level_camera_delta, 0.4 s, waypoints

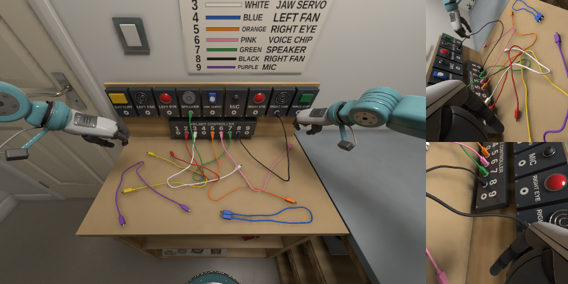R 337 366 417, 32 88 36, -75 1 66, 11, tips 15 28 124, 15 65 126, 6 44 75. L -291 328 311, -9 94 33, -97 -1 -23, 10, tips 15 -29 124, 16 -65 125, 6 -43 74. Base. Head 0 46. Camera 493, 0 72 70, 100 0 0

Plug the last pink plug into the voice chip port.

R504566522502501499499t501500500i500500500m500500500 L523471502509458502490t502482495i503518494m501500497 E501500
